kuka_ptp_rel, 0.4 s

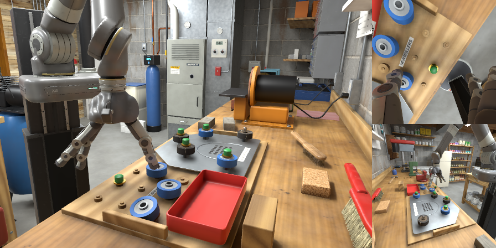R joints -25 35 -27 117 17 40 94, 535 17 977, 0 0 -100, -58 -82 0, 152, tips 0 -89 177, 30 125 157, 0 91 178, -30 122 159. Torso joints 872. Camera 1115 -222 1234, -76 59 -26, 61 79 1

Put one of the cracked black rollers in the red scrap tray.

PTP_REL {A1 -3.07, A2 -1.32, A3 -0.64, A4 -0.05, A5 -1.63, A6 1.44, A7 1.66}
GRIP(136.5)
SET_thumb({thumb_x 0.0, thumb_y 11.8, thumb_z -0.1})
SET_middle({middle_x 0.0, middle_y -11.9, middle_z -0.1})
SET_ring({ring_x 0.0, ring_y -1.1, ring_z 1.1})
